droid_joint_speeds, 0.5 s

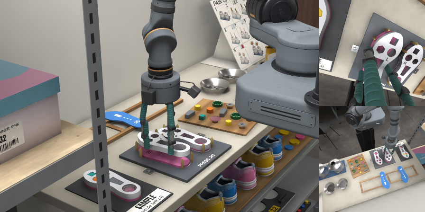R joints 32 -84 46 126 -2 10 -17, 375 146 61, -1 -1 -100, 92 -40 0, 69. Torso joints 881. Camera -386 1154 740, 55 -73 -41, -80 -60 -2

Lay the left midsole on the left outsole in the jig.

[0.07, -0.08, 0.19, -0.11, 0.02, -0.09, 0.05, 0.34, 0.001]
